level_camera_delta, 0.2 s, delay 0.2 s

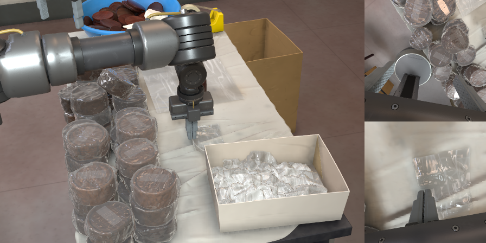R -8 853 1173, -1 100 6, 98 0 18, 1. L -328 538 1257, 0 100 0, 84 0 -54, 110. Camera 1617, -2 57 82, 100 4 0

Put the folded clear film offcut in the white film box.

R480492487500500500499 L500500500
